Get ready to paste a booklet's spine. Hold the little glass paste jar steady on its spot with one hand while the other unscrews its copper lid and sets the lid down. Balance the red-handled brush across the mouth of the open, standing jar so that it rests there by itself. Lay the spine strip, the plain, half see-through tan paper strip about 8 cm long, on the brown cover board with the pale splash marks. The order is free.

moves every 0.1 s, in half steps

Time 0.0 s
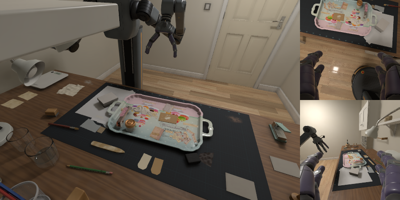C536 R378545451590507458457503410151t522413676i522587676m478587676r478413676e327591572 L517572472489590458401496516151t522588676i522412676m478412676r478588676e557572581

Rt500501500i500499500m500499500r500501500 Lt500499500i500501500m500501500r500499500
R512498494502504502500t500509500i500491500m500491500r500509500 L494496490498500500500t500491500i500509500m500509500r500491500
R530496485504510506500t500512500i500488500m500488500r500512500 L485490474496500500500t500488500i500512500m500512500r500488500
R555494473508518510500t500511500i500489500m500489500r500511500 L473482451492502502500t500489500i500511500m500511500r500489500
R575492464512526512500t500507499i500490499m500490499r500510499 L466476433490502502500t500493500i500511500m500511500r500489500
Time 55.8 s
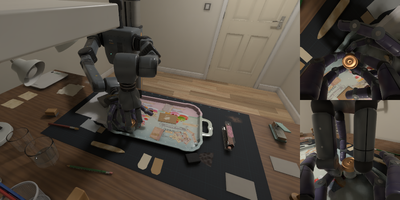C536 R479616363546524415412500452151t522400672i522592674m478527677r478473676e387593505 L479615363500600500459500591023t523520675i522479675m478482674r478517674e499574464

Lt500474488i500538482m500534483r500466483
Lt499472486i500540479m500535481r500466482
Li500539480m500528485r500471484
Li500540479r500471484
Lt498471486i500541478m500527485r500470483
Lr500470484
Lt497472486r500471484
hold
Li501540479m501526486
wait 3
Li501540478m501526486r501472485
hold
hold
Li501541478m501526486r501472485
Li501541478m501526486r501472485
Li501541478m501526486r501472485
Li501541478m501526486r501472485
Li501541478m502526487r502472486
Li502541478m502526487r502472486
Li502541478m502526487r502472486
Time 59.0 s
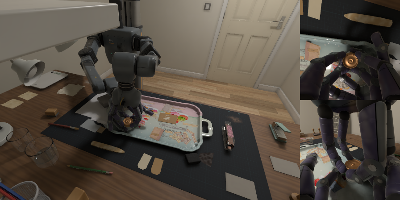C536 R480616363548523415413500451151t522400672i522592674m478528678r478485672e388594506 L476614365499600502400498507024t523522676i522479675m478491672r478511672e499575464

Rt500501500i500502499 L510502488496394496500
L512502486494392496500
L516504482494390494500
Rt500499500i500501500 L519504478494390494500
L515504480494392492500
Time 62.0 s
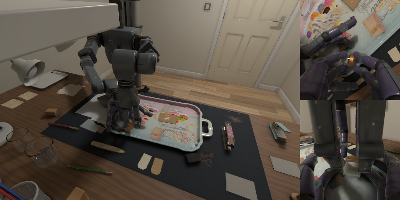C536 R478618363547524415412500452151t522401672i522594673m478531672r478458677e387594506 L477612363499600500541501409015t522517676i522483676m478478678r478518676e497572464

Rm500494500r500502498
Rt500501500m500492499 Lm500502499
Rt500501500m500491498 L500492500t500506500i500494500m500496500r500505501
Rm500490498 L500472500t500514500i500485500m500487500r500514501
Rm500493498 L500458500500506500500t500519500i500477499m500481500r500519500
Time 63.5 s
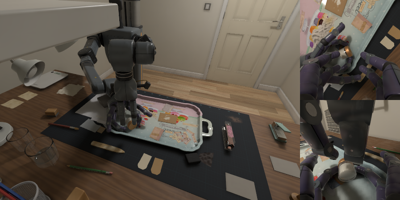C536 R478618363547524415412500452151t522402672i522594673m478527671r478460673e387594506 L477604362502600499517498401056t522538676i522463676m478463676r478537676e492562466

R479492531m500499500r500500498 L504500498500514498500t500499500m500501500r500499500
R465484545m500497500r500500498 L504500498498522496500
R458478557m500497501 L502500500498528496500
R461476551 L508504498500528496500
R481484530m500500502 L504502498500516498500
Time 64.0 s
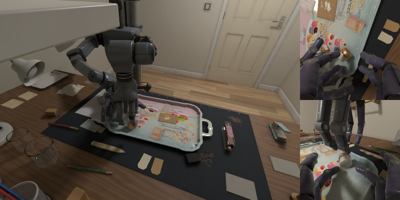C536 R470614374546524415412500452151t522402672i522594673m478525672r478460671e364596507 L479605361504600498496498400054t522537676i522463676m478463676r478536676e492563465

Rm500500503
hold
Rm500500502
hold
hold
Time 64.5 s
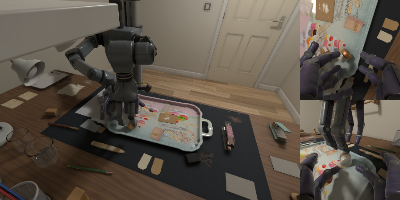C536 R469613375547524415412500452151t522402672i522594673m478525675r478460671e363595507 L479605361504600498494498400054t522537676i522463676m478463676r478536676e493564465

R490490516t500519504i500485503m500509501r500501505 L502500500500508500500
R477480531t500523504i500482503 L504502500500516498500
R459476549504502502500t500520502i500484502 L504504500498524496500
R448480563510502504500t500517500i500488500m500503500r500504501 L504504498498530496500
R448484563510502506500t500519500i500489500r500505501 L508508498500534496500
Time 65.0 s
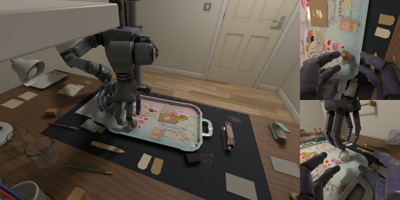C536 R461609385545527415412500453126t522429676i522574676m478534676r478461676e350596511 L480606361506600496477498403054t522537676i522463676m478463676r478536676e495566465

R453488555510504506500t500518500i500489500r500504500 L508506498498534496500
R463494543510502504500t500516500i500488500 L508506498498534496500
R475496531508502502500t500512500i500488500 L510506498498536496500
R479496523506502502500t500511500i500488500 L508506498498536496500
R483496520504500502500t500512500i500488500 L508506498500534496500
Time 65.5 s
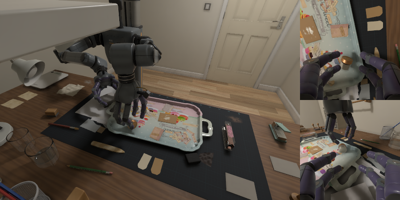C536 R451608396542535416411500455082t522454676i522555676m478534676r478465676e339594515 L482607360508599492446498416054t522537676i522463676m478463676r478536676e501572465

R486496518504500502500t500511500i500488500 L508504498500530498500
R486498518504502502500t500506500i500488500 L504504500498528498500
R490498512t500503500i500488500 L504504500498522498500
Rt500504499i500498500m500497499r500503500 L504502500500514498500
R500500500t500508498i500494499m500490498r500510498 L502500500500510498500
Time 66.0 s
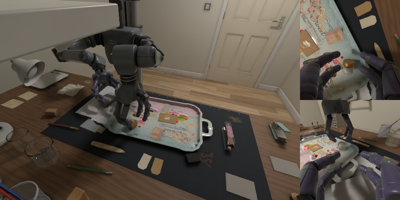C536 R448607400541537417410500456056t522464676i522539676m478534676r478465676e335593517 L484609360509599490428499430054t522537676i522463676m478463676r478536676e504574465

Rt500500499i500495500m500501500r500499500 L502500500500510500500
Rt500497500 L502502500500510500500
Rt500496501r500495501 L502502500500508498500
hold
hold
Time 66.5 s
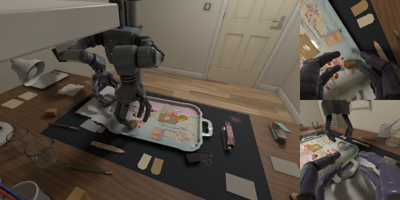C536 R448607400541537417410500456050t522465676i522535676m478534676r478466676e336593517 L484609360509599489423500436054t522537676i522463676m478463676r478536676e505575465

L502510500
L502522498500500502500
L502524498
L500520500
L500516500
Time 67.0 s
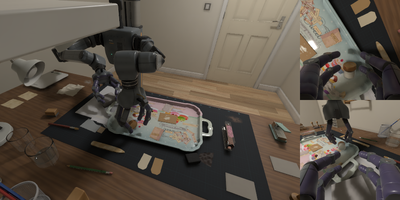C536 R449607400541537417410500456050t522465676i522534676m478534676r478466676e336593517 L485614360508599489423500436054t522537676i522463676m478463676r478536676e507577465

L500516500
L500518500
L500516500
L500508500
hold
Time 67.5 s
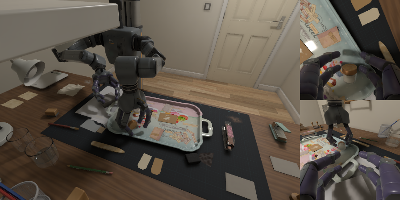C536 R449607400541537417410500456050t522465676i522534676m478534676r478466676e336593517 L485618360508599489423500436054t522537676i522463676m478463676r478536676e507580465

hold
Lt500492500i500509500m500509500r500492500
Lt500498500i500503500m500503500r500498500
Lt500494499i500509498m500509498r500491498
Lt500495500i500506500m500506500r500495500
Lt500496500i500505500m500501500r500501500
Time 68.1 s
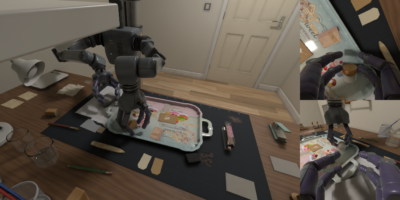C536 R448607400541537417410500456050t522465676i522534676m478534676r478466676e336593517 L485618360508599489423500436038t522529675i522472675m478469676r478531675e508580465

Lt500496500m500499500
Lt500498499i500504499m500507498r500494499
Lt500493498i500511497m500514496r500485497
Lt500490496i500516494m500520494r500480494
Lt500492497
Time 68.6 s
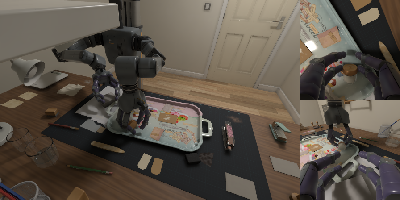C536 R448607400541537417410500456050t522465676i522534676m478534676r478466676e336593517 L485618360508599489423500436018t522521673i522483673m478471675r478531676e508580465

Li500506498
Lt500499500
Li500500501m500518495r500482495
Lt500509504i500485505m500503500r500495500
Lm500504501r500494501
Lm500505501r500492500
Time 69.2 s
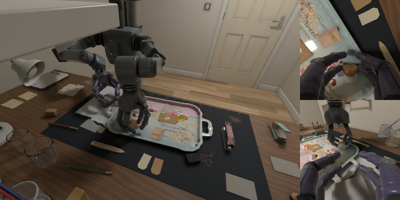C536 R448607400541537417410500456050t522465676i522534676m478534676r478466676e336593517 L485618360508599489423500436026t522524675i522479675m478470676r478531677e508580465

Lm500507500r500491499
Lm500508499r500491499
Lm500509498r500490498
Lm500510497r500489497
Lm500511497r500488497
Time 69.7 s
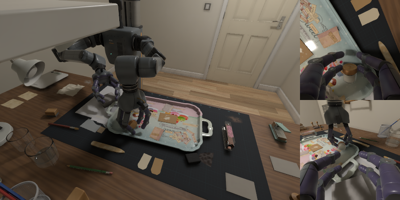C536 R448607400541537417410500456050t522465676i522534676m478534676r478466676e336593517 L485617360508599489423499436032t522526676i522475675m478470678r478530677e507579465

Lm500511497
Lm500512496r500487496
Lm500513496r500486496
Lm500513496r500485496
Lm500514496r500484495
Lr500483495
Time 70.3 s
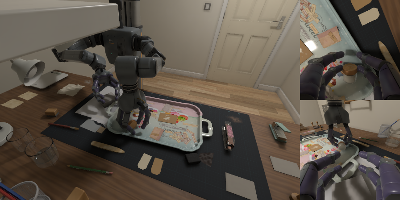C536 R448607400541537417410500456050t522465676i522534676m478534676r478466676e336593517 L484617360508599489423500436032t522526676i522475675m478471677r478530677e507579465

L500494500498502498500m500515496
L500474502496502498500m500516496r500482495
L498460502492504496500m500517495r500481494
L496462502484512490500r500480494
L494476504478518485500m500518495
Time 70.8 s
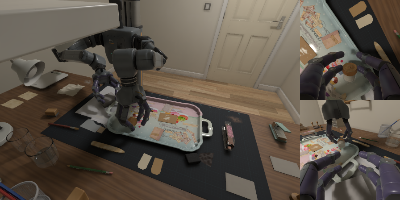C536 R449607400541537417410500456050t522465676i522534676m478534676r478466676e336593517 L484612359511598484421499439032t522526676i522475675m478471677r478530677e511580466

Re500500500 L494488506476520483500m500519494r500479493e550534515
L494490506474520483500r500478493
L494490506474520485500m500520494
L494492506474520487500m500521494r500477493
L494494506472522489500r500476492
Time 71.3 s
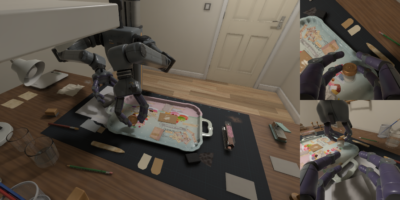C536 R448607400541537417410500456050t522465676i522534676m478534676r478466676e335593517 L483608360520587456410499457032t522526676i522475675m478471677r478529677e526587472

L494498508472522491500m500522493
L496498508472522493500m500523493r500475491
L494496506470522493500
L494496506470522491500m500524492r500474491
L496498508472522491500m500525492
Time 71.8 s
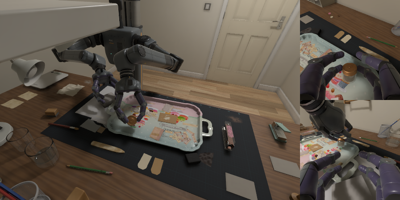C536 R449607400541537417410500456050t522465676i522534676m478534676r478466676e336593517 L481607361515569430403498477032t522526676i522474675m478471677r478529677e541591481

L496500508472522493500r500473490
L496500506470520495500m500526491
L498502506470520497500m500527491r500472490
L498502508468520499500m500528491r500471490
L500504508468520501500r500471489
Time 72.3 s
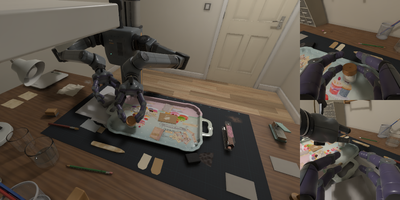C536 R448607400541537417410500456050t522465676i522534676m478534676r478466676e336593517 L479606362502546411400499497032t522526676i522474675m478471677r478529676e554591493

L500504506468520501500m500529490r500470489
L500504506470518501500
L498504506474516501500m500530489r500469488
L500504504480512501500m500531489
L500502504486510502500r500468488
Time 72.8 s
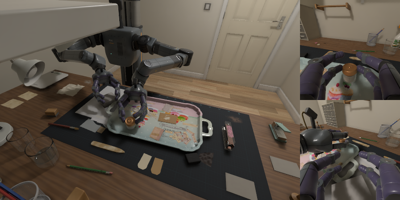C536 R448607400541537417410500456050t522465676i522534676m478534676r478466676e336593517 L479607363488522403401499513032t522526676i522474675m478471676r478529676e562588503

L500502504490508500500m500532488
L498500502492506500500r500467487
L492498502494504500500m500533488e498516502
L490498502496502500500r500466486e498528502
L494502502498502500500m500534487r500465486e498534504
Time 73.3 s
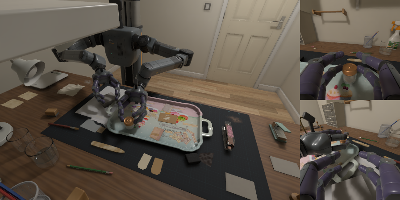C536 R448607400541537417410500456050t522465676i522534676m478534676r478466676e336593517 L477607364482515403402500518032t522526676i522474675m478471676r478529676e563591505

L504500500496502500500e500532508
L510500498m500535487r500464486e502526510
L508500500m500536486
Lr500463485
hold
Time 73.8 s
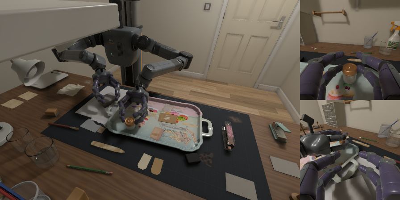C536 R449607400541537417410500456050t522465676i522534676m478534676r478466676e336593517 L478607364481514403402501519032t522526676i522474675m478471676r478529676e563595506

Lm500537485r500462484
L498498500
L494500502m500538484e496528502
L496504504498500502500r500461483e492556508
L500512504m500539484e490564512
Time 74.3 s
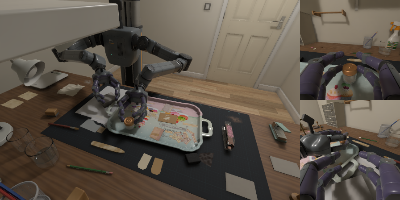C536 R448607400541537417410500456050t522465676i522534676m478534676r478466676e335593517 L478607364481514403402500519032t522526676i522474675m478471676r478529676e562601507

L504508504498498500500r500460483e486562512
L502506504498498500500m500540483e486554512
L500508506r500459482e488548512
L500508506m500541482e490540512
L500506506r500458481e492528510
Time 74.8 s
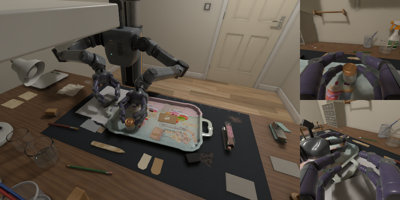C536 R449607400541537417410500456050t522465676i522534676m478534676r478466676e336593517 L478610365482512402402500518032t522526676i522474675m478471676r478529676e559615510

hold
L500502500m500542481
hold
hold
hold
Lt500502500i500498500m500540481r500459481
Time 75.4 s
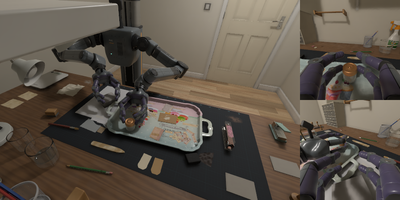C536 R448607400541537417410500456050t522465676i522534676m478534676r478466676e336593517 L478610366482512402402500518032t522526676i522474675m478471676r478529676e559616511

Lt500510500i500490500m500532484r500467484
Lt500510500i500489500m500530485r500469485
Lm500528486r500470485
L500500502m500527488r500472487
Lt500501500m500525490r500473488
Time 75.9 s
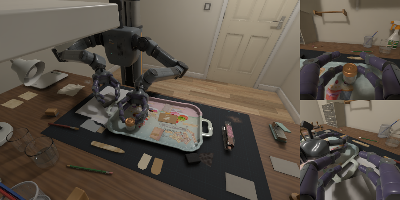C536 R448607400541537417410500456050t522465676i522534676m478534676r478466676e336593517 L478610366482512402402500518053t522536676i522464676m478472673r478530674e559616511

Lm500524491r500474489
Lm500522492r500475490
Lm500521493r500476491
Lm500520494r500477492
Lm500519495r500479493
Lm500517495r500480493
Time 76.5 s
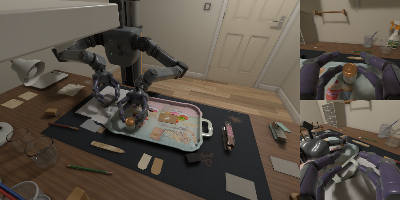C536 R448607400541537417410500456050t522465676i522534676m478534676r478466676e336593517 L478610366482512402402500518054t522536676i522463676m478471674r478530674e559616511

Lm500516496r500481494
Lm500515496r500483495
Lm500514497r500484495
Lm500513497r500485496
Lt500501500i500499500m500510498r500488497
Lm500509498r500489497
Lm500507499r500491498
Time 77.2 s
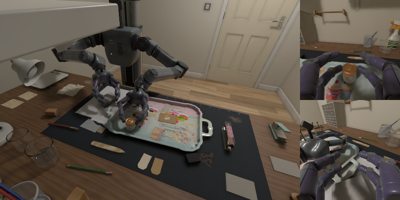C536 R448607400541537417410500456050t522465676i522534676m478534676r478466676e336593517 L478610366482512402402500518055t522537676i522463676m478470675r478530674e559616511

Lm500506499r500492499
Lm500505499r500494499
Lm500504499r500495499
Lm500502499r500496499
Lm500501500r500498500
Lm500501500r500499500
Lm500499500r500501500
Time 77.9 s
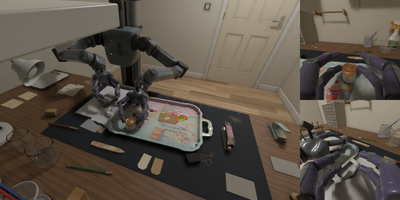C536 R448607400541537417410500456050t522465676i522534676m478534676r478466676e336593517 L478610366482512402402500518056t522537676i522462676m478468675r478531675e559616511

Lm500499500r500502500
Rt500499500i500501500m500501500r500499500 Lt500502500i500498500m500495501r500505501
Lm500494501r500507501
Lt500502500r500507501
Rr500499500 Lm500496500
Lm500498500
hold
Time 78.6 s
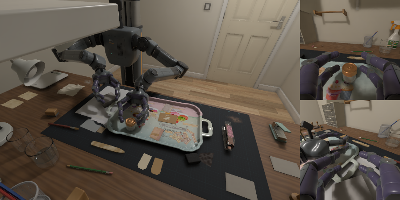C536 R448607400541537417410500456052t522464676i522535676m478535676r478465676e336593517 L478610366482512402402500518059t522539676i522461676m478461676r478539676e559616511

L500492500
L500472500
L500456500506504498500
L504458502516510494500
L508464502526514493500
